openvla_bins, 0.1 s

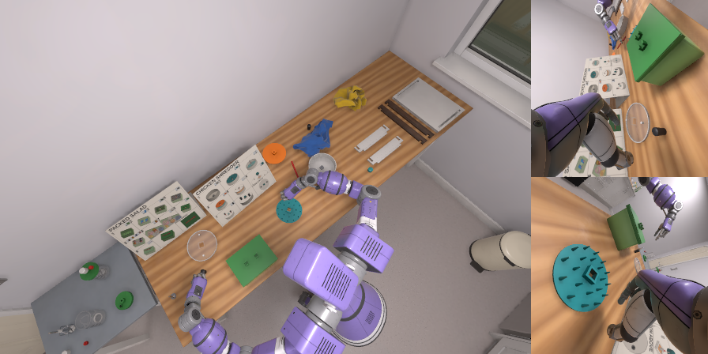R 114 94 1481, -36 6 93, -63 72 -29, 25, tips 15 19 124, 16 75 125, 6 44 74, -10 40 66. L -327 496 1221, -45 10 88, -43 85 -32, 35, tips 15 -13 124, 15 -81 125, 6 -44 74, -10 -40 66. Base. Camera 1471, -9 -39 -92

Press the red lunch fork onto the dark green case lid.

133 118 134 129 132 138 67 128 128 128 128 128 128 128 128 128 128 128 128 128 128 128 128 128 128 92 128 128 128 128 128 128 128 128 128 128 128 128 128 128 128
